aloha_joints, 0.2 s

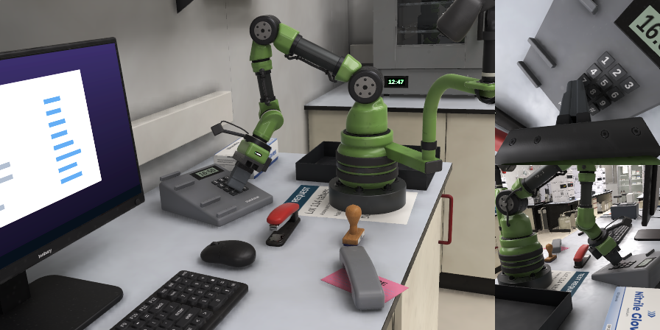R joints 35 54 133 -22 -47 -163, 284 -120 58, 57 5 -82, -9 -99 -12, 0. Camera 673 1118 477, -31 -91 -28, -94 34 -6
[0.616, 0.949, 2.316, -0.386, -0.828, -2.841, 0.00]

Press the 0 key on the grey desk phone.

[0.616, 0.967, 2.304, -0.380, -0.830, -2.843, 0.00]
